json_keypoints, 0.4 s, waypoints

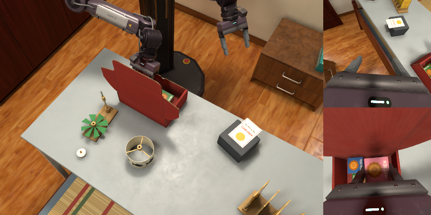R 394 -291 122, 26 -40 -88, -84 -54 0, 63. L 447 120 203, 64 0 -77, 0 -100 0, 88. Base. Camera 1115 -486 1205, -47 19 -87, 40 91 -2
{"right": {"points": [362.8, -242.6, 227.6, 429.1, -268.3, 122.3, 358.9, -313.4, 122.1]}, "left": {"points": [370.2, 120.2, 295.4, 447.3, 66.2, 203.4, 447.2, 174.6, 203.5]}, "base": [0.0, 0.0, 0.000]}

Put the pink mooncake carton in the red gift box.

{"right": {"points": [368.3, -250.9, 211.1, 430.8, -279.0, 105.9, 368.9, -318.8, 105.5]}, "left": {"points": [369.7, 119.7, 295.7, 446.8, 65.7, 203.6, 446.7, 174.1, 203.8]}, "base": [0.1, 0.0, 0.000]}
